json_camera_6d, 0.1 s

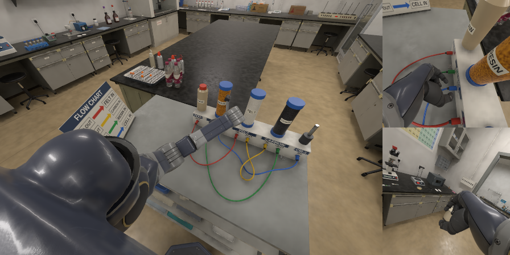R 524 507 107, 35 89 31, 17 27 -95, 15, tips 15 26 124, 15 69 126, 7 43 74, -10 40 66, -22 39 59. L 161 -6 825, 44 19 88, 90 -10 -43, 15, tips 15 -26 124, 15 -69 125, 6 -43 74, -10 -40 66, -21 -39 59. Base. Head 39 46. Camera 691, 0 -69 -72
{"right": {"position": [0.524, 0.507, 0.107], "rotation": [0.923, -0.382, 0.055, 0.167, 0.266, -0.950], "gripper": 0.015, "thumb": [0.015, 0.026, 0.124], "index": [0.015, 0.069, 0.126], "middle": [0.007, 0.043, 0.074], "ring": [-0.010, 0.040, 0.066], "little": [-0.022, 0.039, 0.059]}, "left": {"position": [0.161, -0.006, 0.825], "rotation": [-0.004, -0.976, 0.218, 0.898, -0.099, -0.428], "gripper": 0.015, "thumb": [0.015, -0.026, 0.124], "index": [0.015, -0.069, 0.125], "middle": [0.006, -0.043, 0.074], "ring": [-0.010, -0.040, 0.066], "little": [-0.021, -0.039, 0.059]}, "base": [0.000, 0.000, 0.000], "head": [0.678, 0.803]}

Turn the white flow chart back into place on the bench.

{"right": {"position": [0.518, 0.504, 0.106], "rotation": [0.922, -0.384, 0.053, 0.164, 0.263, -0.951], "gripper": 0.016, "thumb": [0.015, 0.025, 0.125], "index": [0.015, 0.069, 0.126], "middle": [0.007, 0.043, 0.074], "ring": [-0.010, 0.040, 0.066], "little": [-0.021, 0.039, 0.060]}, "left": {"position": [0.156, -0.007, 0.827], "rotation": [-0.007, -0.975, 0.220, 0.896, -0.104, -0.432], "gripper": 0.015, "thumb": [0.015, -0.026, 0.125], "index": [0.015, -0.068, 0.125], "middle": [0.006, -0.044, 0.074], "ring": [-0.010, -0.040, 0.065], "little": [-0.021, -0.039, 0.059]}, "base": [-0.002, 0.008, 0.040], "head": [0.678, 0.802]}
